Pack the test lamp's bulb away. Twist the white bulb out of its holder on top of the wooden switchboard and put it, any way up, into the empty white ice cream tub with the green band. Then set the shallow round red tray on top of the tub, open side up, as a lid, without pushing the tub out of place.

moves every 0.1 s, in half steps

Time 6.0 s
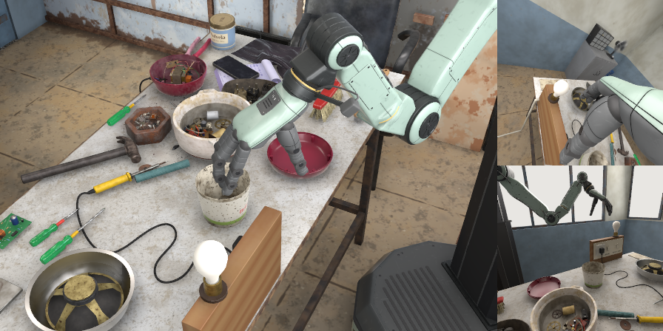C541 R505678449500600500404500472115t519487648i527625649m505626650r484626645e579683499

hold
Rm500498500
Ri497500500m500477498r500488501
Ri495500500m501448482r500451492
Ri493500499m502436455r502430465
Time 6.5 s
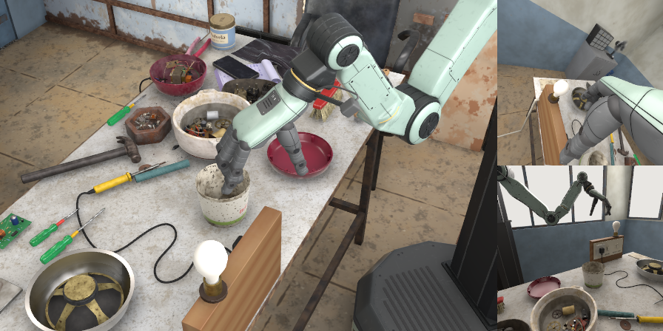C541 R505678449500600500404500472106t519487648i525625649m505599646r484607646e579683499

Rm502454450r503440438
Rm502480464r504472445
Rm501495486
Rm500498492r500500491
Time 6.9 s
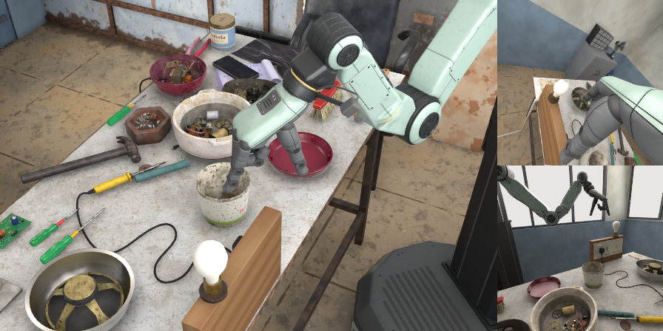C541 R505677449500600500404500472081t520487647i520621650m508553595r487548581e579683499

Ri500501500m500500494
R493492495500504500500t500503501i500497500
R482482484500510500500t500507501i500494500
R468468467500518500500t500510501i500491500
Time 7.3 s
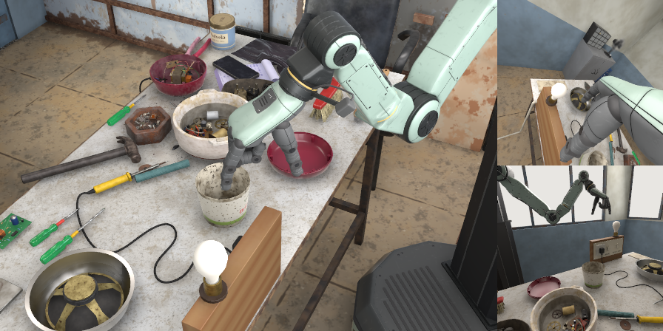C541 R504675447500600500403500475076t520490648i520617650m508553589r487548580e578681497

R455456455500526500500t500511500i500490500
R448446448500530500500t500510500i500490500
R445444446500532502500t500510500i500495500
R448448450500532502500t500505500i500495500
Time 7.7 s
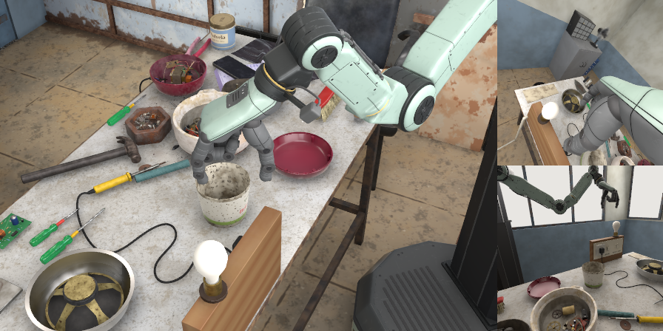C541 R491663435501600500400501500055t520505649i520605650m508553589r487548580e570664485

R457458455500532502500t500505500i500496500
R463472462500532502500t500504500
R472484467498532502500t500501500i500499500
R481494474498534502500t500505500i500494500m500500499r500501498
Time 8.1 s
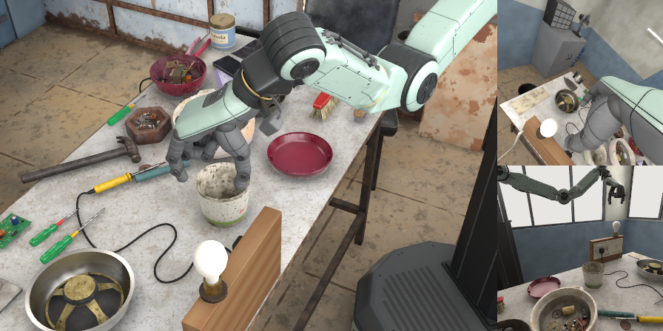C541 R484658427501600500403501525050t520508649i520602650m508553589r487548580e566647476

R488502479500534502500t500501500i499500500m500499500r500501500
R492508483500532502500t500502500i500498500
R494510485500530502500i500503500m500500501r500500501
R497510488500526502500
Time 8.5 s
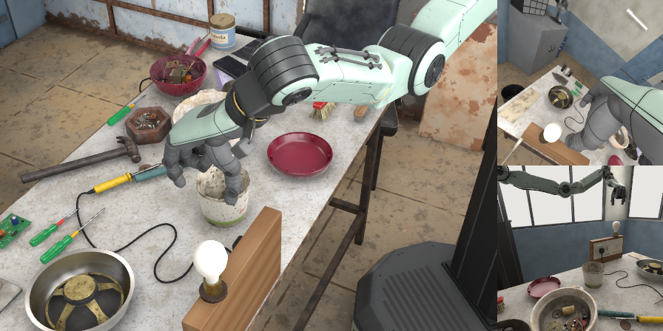C541 R482660424500600500411500545046t520511649i520600650m508552589r487549580e566635471

R497506492498518500500
R498504496498510500500
hold
hold
hold
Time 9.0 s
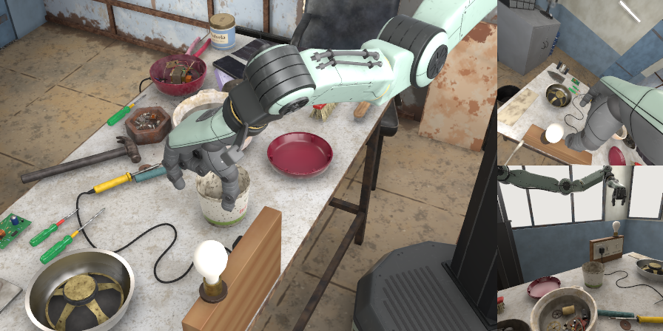C541 R481661423500600500415500553047t520511649i520602650m508553590r487549580e566630470

hold
R500504500
R500516500e500516500
R500532502e500534498
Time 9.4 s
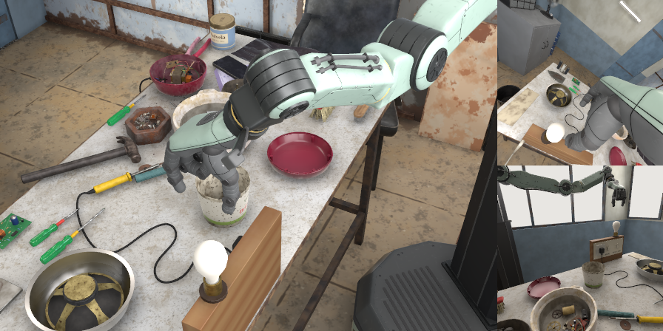C541 R481663423500600500415500553047t520511649i520602650m508553590r487549580e566631470

R500546500e500544500
R500550500e502546500
R500542500e502540500
R500534500e500534498
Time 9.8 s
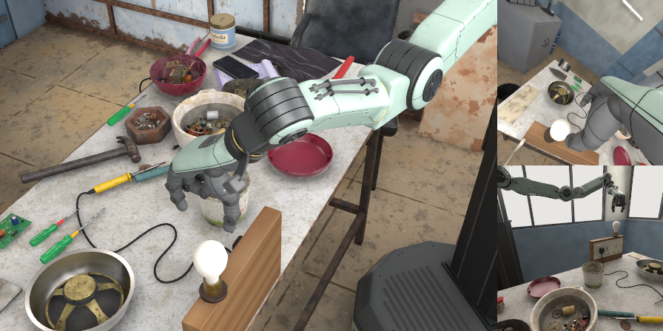C541 R481673423500600500415500553047t520511649i520602650m508553590r487549580e566641470

R500536502e500536498
R500536502e500536500
R500530500e500532500
R500530500e500530498
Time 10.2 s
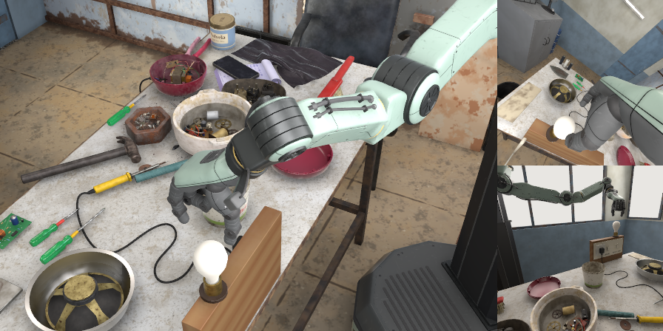C541 R481681423500600500415500553047t520511649i520602650m508553590r487549580e566649470

R502524500e500528498
Re500516498
R500500500
hold
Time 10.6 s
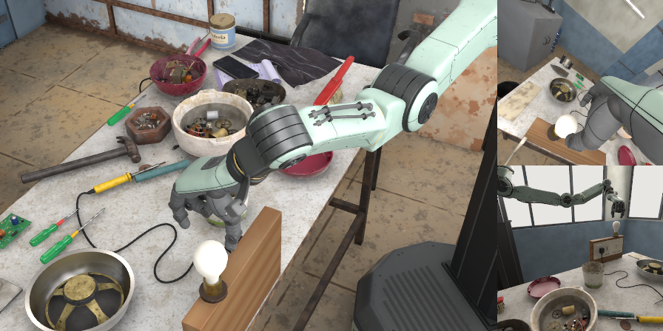C541 R481683423500600500415500553047t520511649i520602650m508553590r487549580e566652470

hold
hold
R500522500t500502500i500498500
R502544502t500501500i500499500
R502558502t500508500i500493500m500500498r500500499
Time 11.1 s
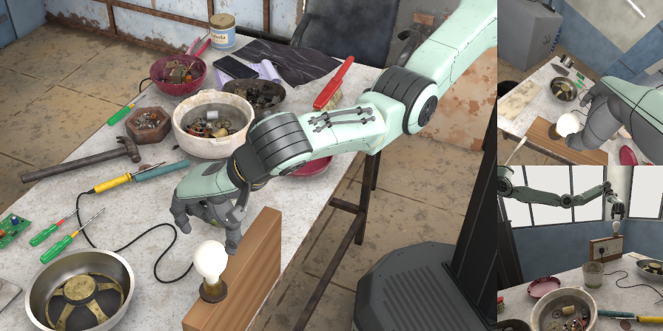C541 R482686423500600500415500553046t520511649i520601650m508553590r487549580e566655471

R500560500t500501500i500499500m500500499r500499500
R500554500t500502500i500498500
R500542502m500500501
R502522502
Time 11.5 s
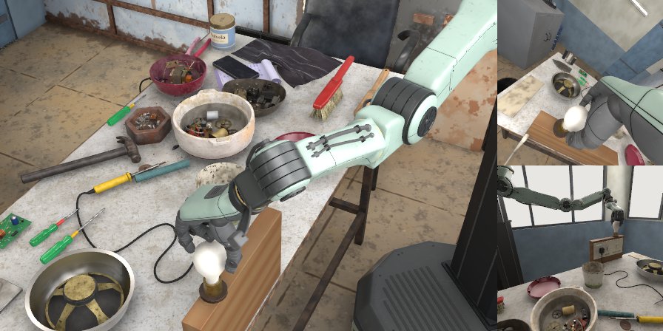C541 R482699423500600500415500553042t520515649i520598650m508553589r487548580e568661472

R500506500
hold
hold
Rt500502500i500499500
Rt500505500i500495500
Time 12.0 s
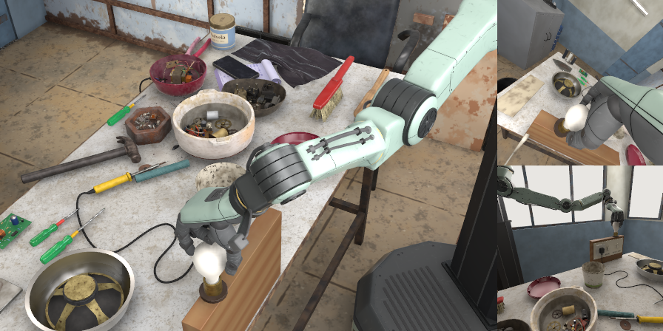C541 R482700423500600500415500553041t520515649i520597650m508553589r487548580e568662472

hold
Rt500504500i500495500
Rt500504500i500495500
Rt500503500i500496500
Rt500510499i501490499m500500497r500501497
Rt501517497i502483497m500500496r500500496
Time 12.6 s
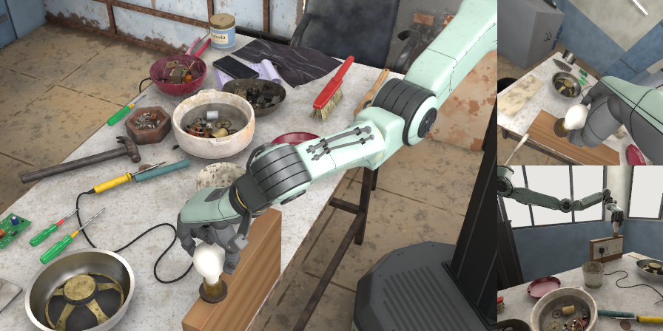C541 R482700423500600500415500553033t520520649i520592650m508553588r487548578e568662472

R500502500500498500500t501519497i502481497
R500500500500488500500t501520496i502479496m500500496r500500496
R500500500500476500500m500500496
R500500500500460500500m500500496r500500497
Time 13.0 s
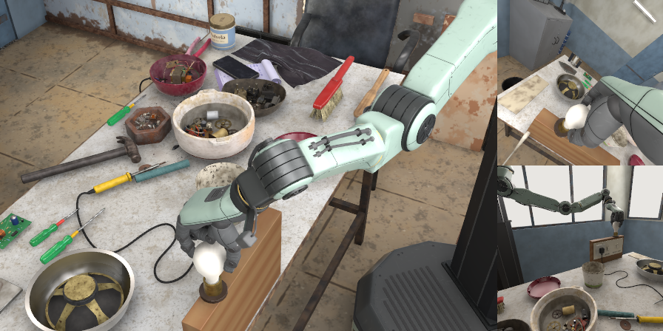C541 R482700423500600500409500541032t520521649i519591650m508553582r487549574e568666473

R500500500500446500500m500500496r500501497
R500500502500440500500
R500500502500436500500m500500497r500501497
R500500500500428500500m500501497r500501497
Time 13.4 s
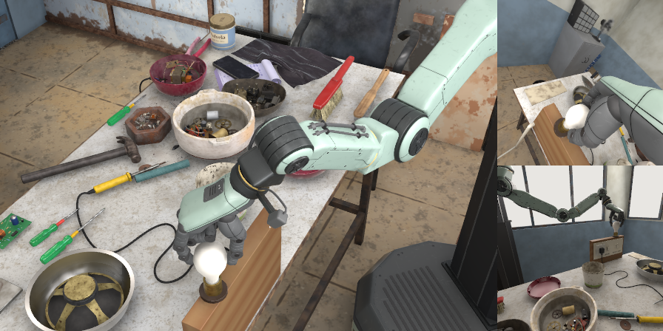C541 R482700423500600500400500495032t520521648i519591650m508553578r487550570e569679480

R500500500500422500500
R500500502498420500500
R500500502498420498500m500501499r500502498
R500500500500420498500
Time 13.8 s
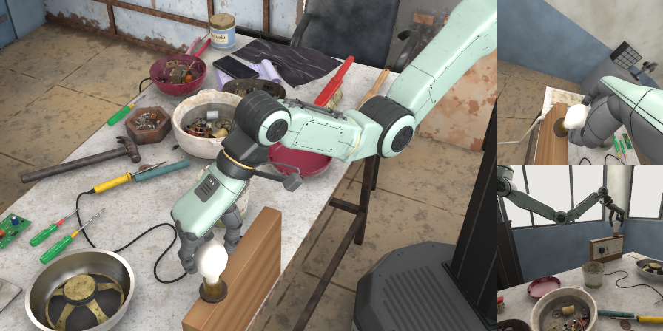C541 R482700423500600501421500438033t520521648i519591650m508554576r487551568e565683489

R500500500500422498500
R500500502498424498500
R500500502498430498500
R500500502498440498500
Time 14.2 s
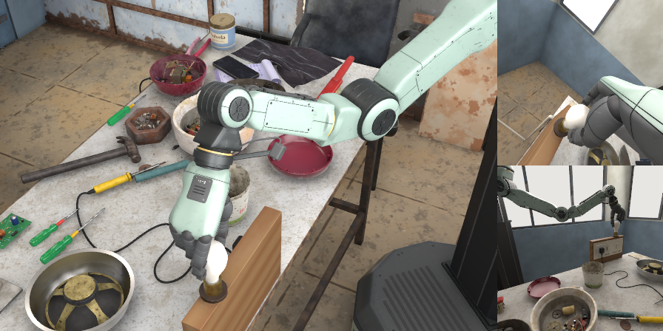C541 R482700423499600500465500406033t520521648i519591650m508555576r487552567e557676494

R500500500500446498500
R500500500500448498500
R500500502500462498500
hold
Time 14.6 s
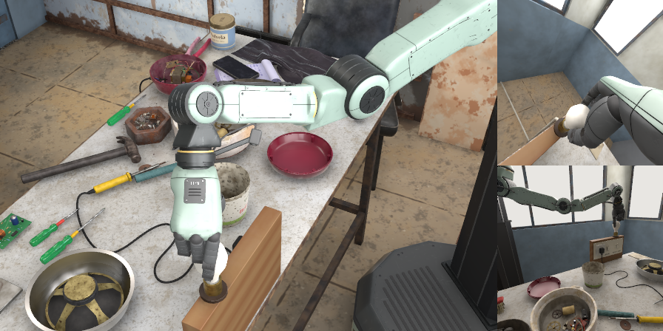C541 R482700423500600500496500400033t520521648i519591650m508555576r487552567e550663495

hold
R500498502500500500500
hold
Rt500518497i503480496
Rt500509499i501491499
R500498500t500499500i499500500
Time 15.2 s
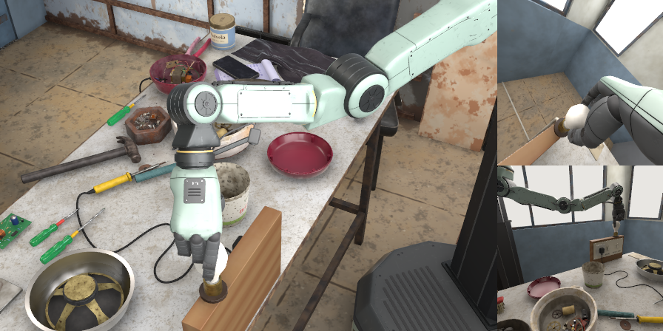C541 R482700423500600500497500400033t519521648i519591650m508555576r487552567e550663495

R500496500i500501500
R500494500
R500492500500506500500t500499500i500501500
R500492500500516500500i500501500
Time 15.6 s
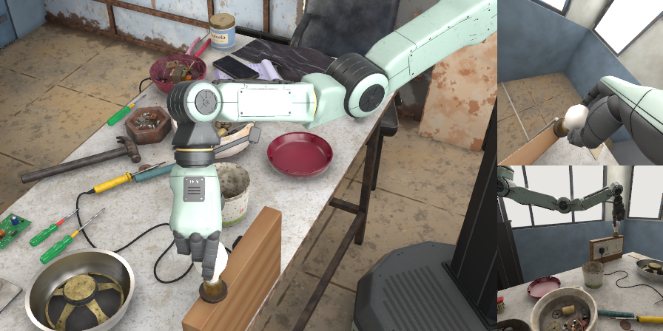C541 R482698423500600500495500400035t519520648i519593650m508555576r487552567e550663495

R502496500500530500500t500496500i500504500m500500501r500500501
R502500500500546500500m500499506r500498505
R502500500500556500500m500500507r500498506
R500500498500562500500m500500507r500499506
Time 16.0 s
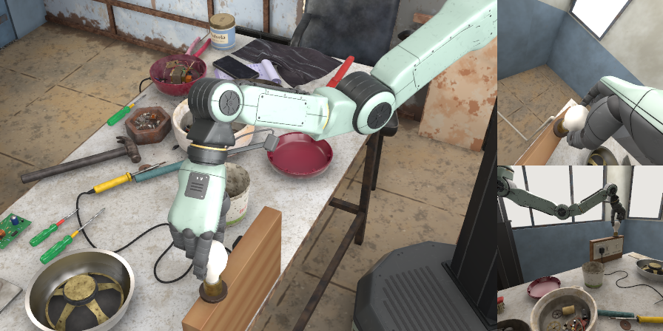C541 R482698423500600500469500405040t519516648i519597650m508554580r487551570e555674495

R500500498500570500500m500500506r500499507
R500500500500576500500i501500500m500499505r500499506
R500500500502578502500m500499505r500498505
R502500498502580502500m500499503r500499502
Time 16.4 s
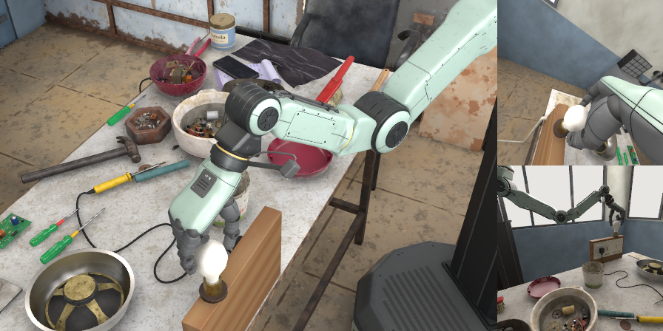C541 R482698423501600499420500441040t519516648i520597650m508553588r487549579e563682490

R502500498502582502500
R500500500502580500500
R500500498502578500500
R500500500502572502500
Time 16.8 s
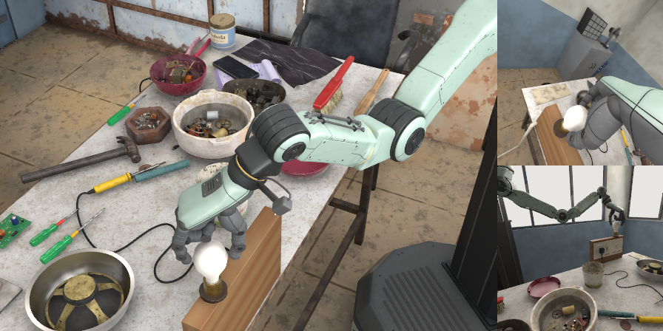C541 R482698423501600499400501490040t519516648i520597650m508553590r487548579e568679481

R500500500504568502500
R500500498504564500500
R500502498502554500500
R500504500500540500500
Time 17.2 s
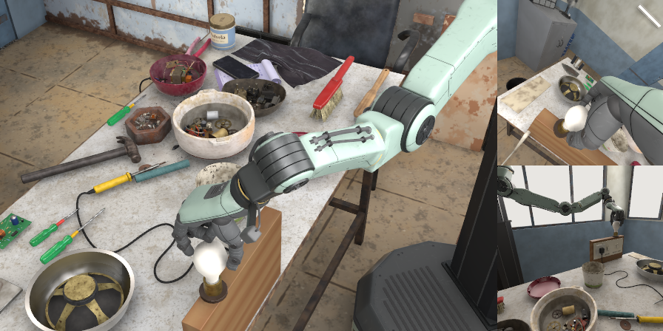C541 R482698423500600500410500544040t519516648i520597650m508553590r487548579e568665473

R500504502500522500500
R502500502502508500500
hold
R500498498
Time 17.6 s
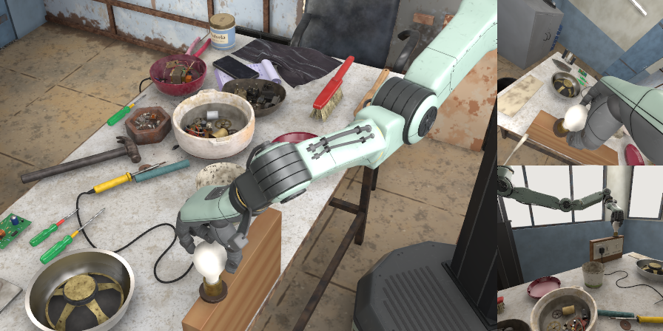C541 R482699423500600500415500553040t519516648i520597650m508553590r487548579e568661471

hold
hold
R500504502t500501500i500499500
R500506502500498500500t500505500i500495500
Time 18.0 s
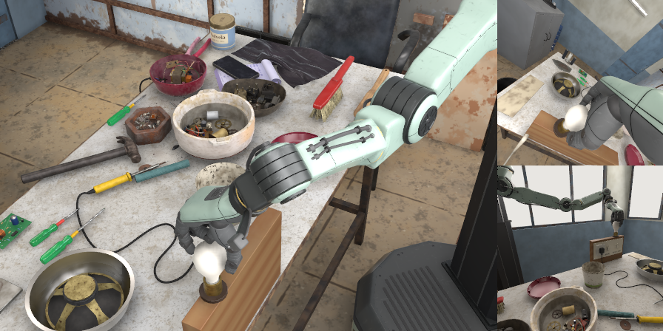C541 R482699423500600500415500553040t519516648i520597650m508553590r487548579e568660471

R500506500500496500500
R500502500500494500500t500505500i500495500
R500502500500484500500t500502500
R500502500500470500500t501510499i501489499m500500497r500500498
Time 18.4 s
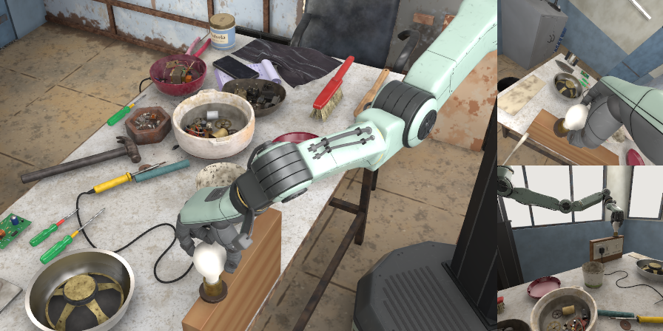C541 R482700423500600500412500547036t519519649i520594650m508552589r487548579e568664473

R500502500500454500500t501517497i502483497m500500496r500500496
R500500500498440500500t501518497i502481497
R500500500498434500500t501519497i502480497m500500496r500500496
R500500500500430500500t501519497m500500496r500500497
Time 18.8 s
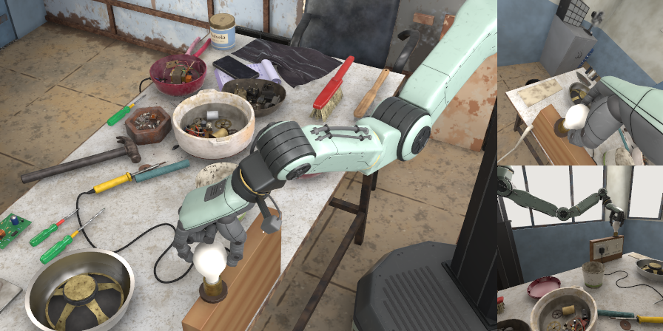C541 R482700423500600500400500507033t519520648i519592650m508553585r487548575e569678480

R500500500500424498500m500500496r500500497
R500500500500422498500m500500496r500501497
R500500500498420500500
R500500500498418500500m500500497r500501497
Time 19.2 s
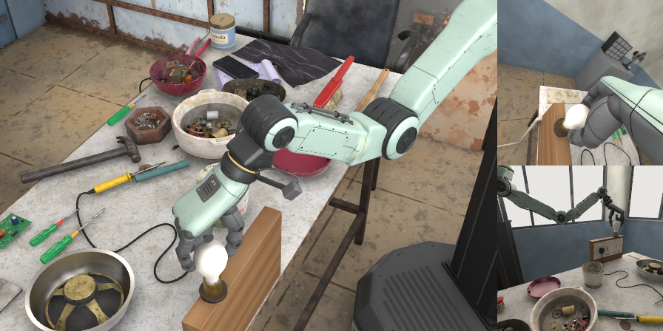C541 R482699423500600501410500457033t519520648i519592650m508553580r487549572e565683488

R500500500498420498500m500500497r500501497
R500500500500422498500
R500500500500424498500m500501498r500501498
R500500500498434498500
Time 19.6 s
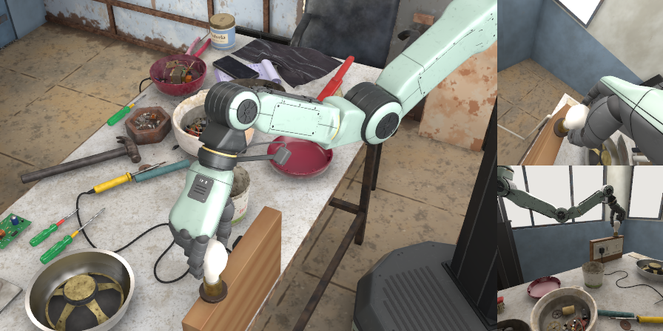C541 R482699423499600501451501413033t519520648i519592650m508553577r487550568e557676494

R500500500498444498500
R500500500500448500500
R500500500500458500500
R500500502498478498500
